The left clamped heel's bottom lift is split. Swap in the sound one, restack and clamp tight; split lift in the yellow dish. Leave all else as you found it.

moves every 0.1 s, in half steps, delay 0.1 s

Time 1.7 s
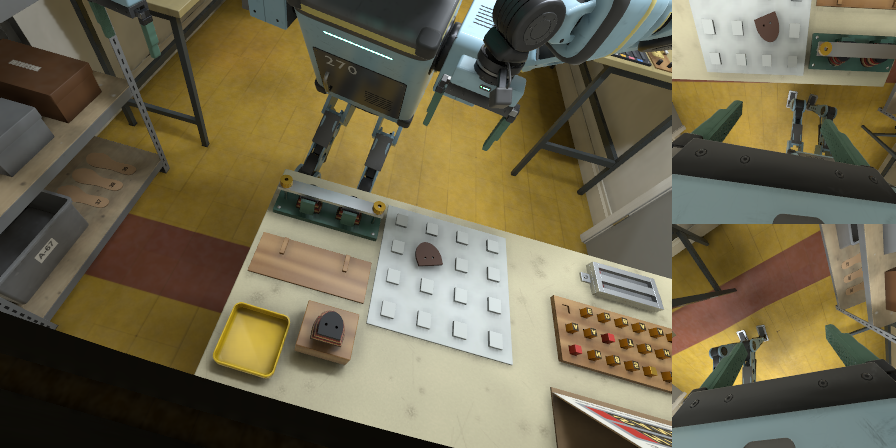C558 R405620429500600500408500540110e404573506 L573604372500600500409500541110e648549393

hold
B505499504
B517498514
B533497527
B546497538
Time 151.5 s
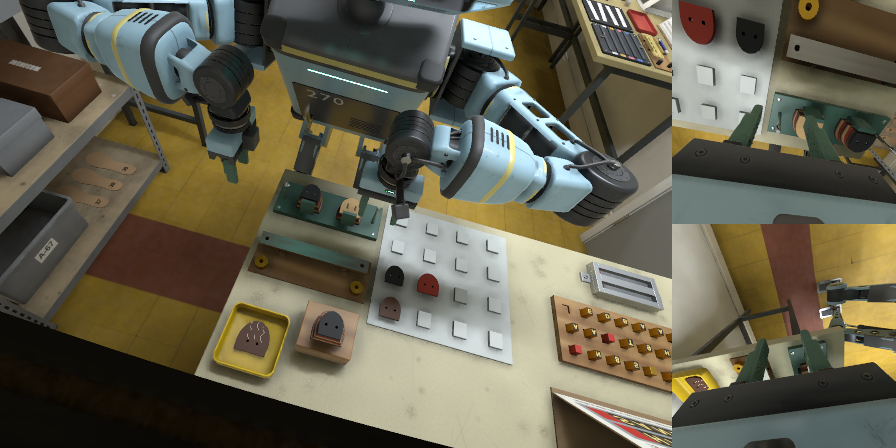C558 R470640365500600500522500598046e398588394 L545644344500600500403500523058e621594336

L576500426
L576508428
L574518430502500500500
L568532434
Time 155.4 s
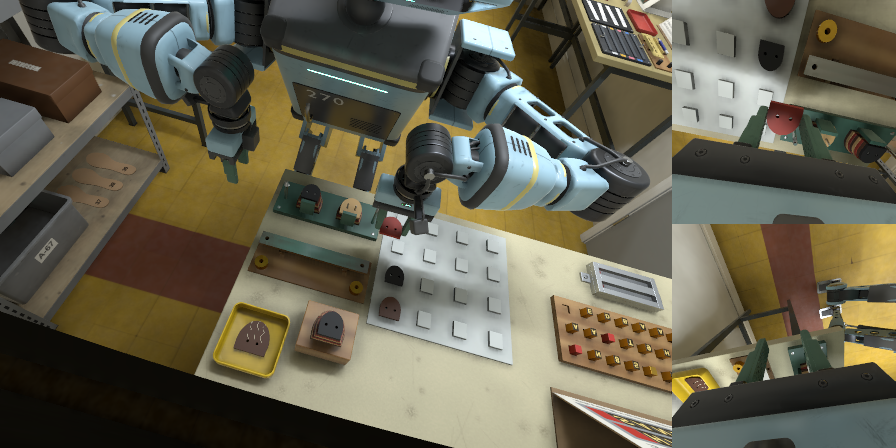C558 R470640365500600500522500598046e398588394 L548644342501600500402501522045e624594337

L432502566
L447506551
L466512532
L483520517
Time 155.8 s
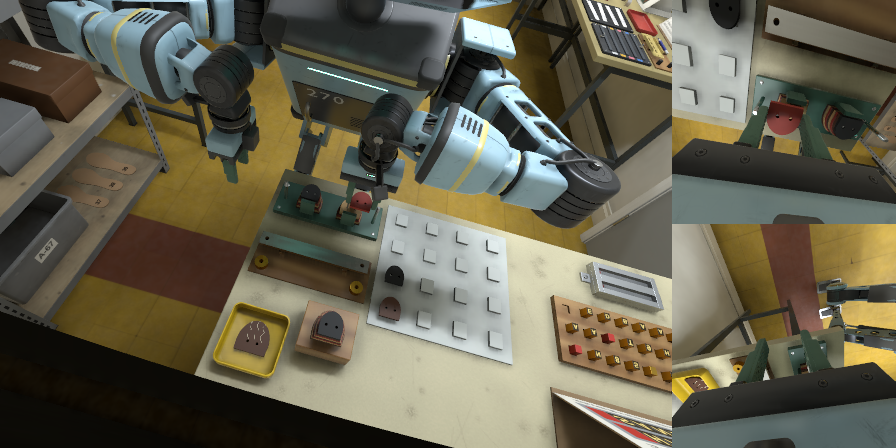C558 R470640365500600500522500598046e398588394 L533644356500600500402500522045e606592331

L494520506
L500514500500502500500
hold
L500502500
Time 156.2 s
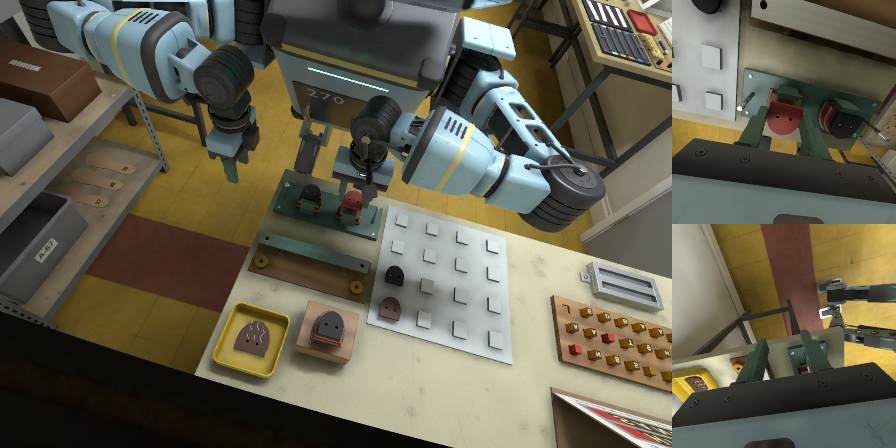C558 R470640365500600500522500598046e398588394 L531648358500600500403500522045e603594330

hold
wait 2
L500502500500498500500
L500506500
L500510500
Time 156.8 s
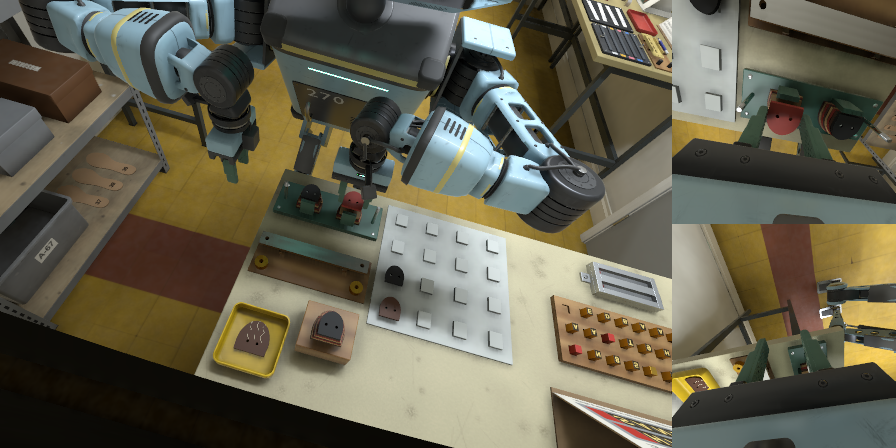C558 R470640365500600500522500598046e398588394 L531648358500600500402500522045e603594330

L500512500
L500512500
L500510500
L500510500
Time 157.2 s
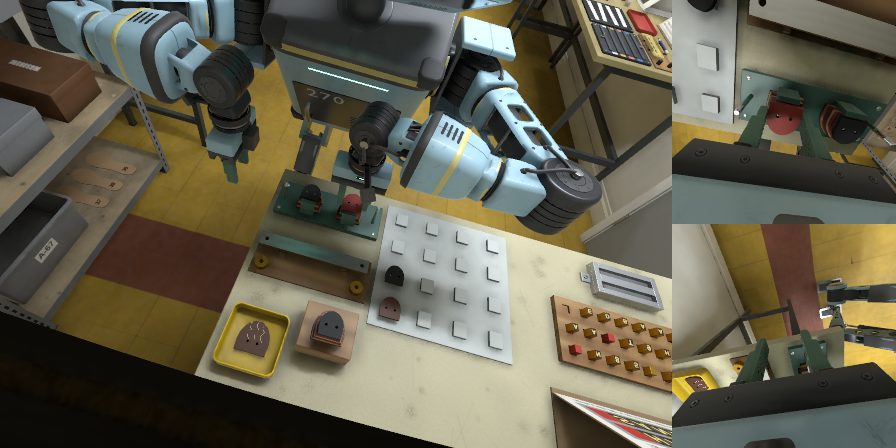C558 R470640365500600500522500598046e398588394 L531650358500600500402500522045e603596330

L500512500
L500512500
L500512500
L500508500e498496500
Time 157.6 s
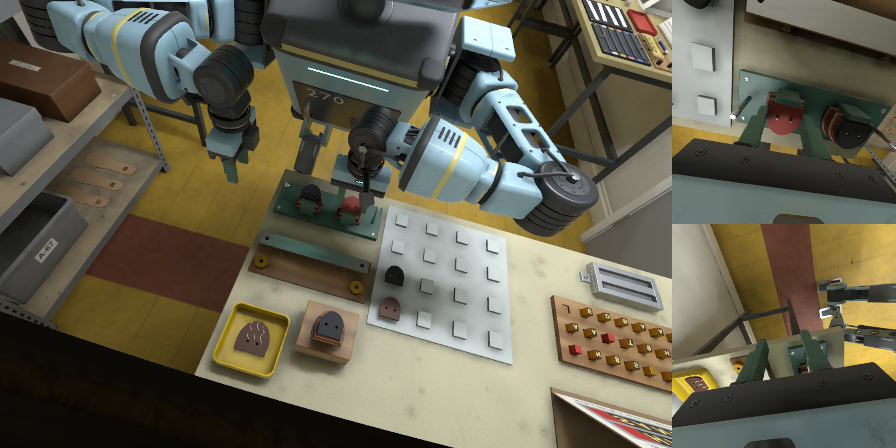C558 R470640365500600500522500598046e398588394 L531653358500600500402500522045e603597330

L500504502
hold
hold
hold
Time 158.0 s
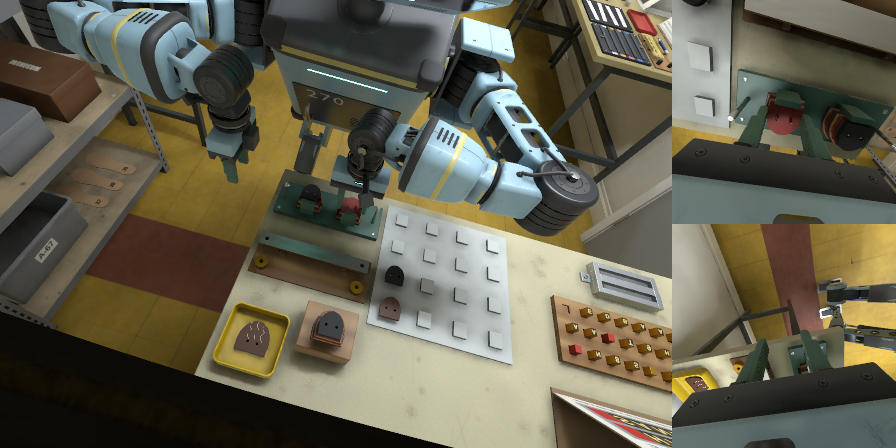C558 R470640365500600500522500598046e398588394 L531654358500600500402500522045e603597330

L500502500500500500511
hold
hold
hold
L500488498
